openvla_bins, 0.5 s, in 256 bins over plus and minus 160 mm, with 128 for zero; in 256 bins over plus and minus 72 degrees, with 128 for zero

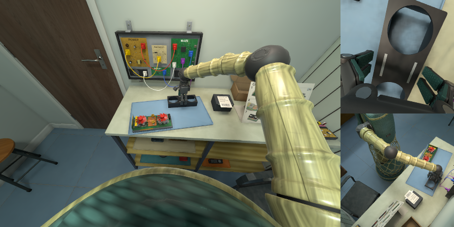R 102 -120 964, 0 68 73, -9 -73 68, 112. Camera 680, 0 -67 -74

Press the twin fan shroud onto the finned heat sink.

128 135 136 128 128 128 254
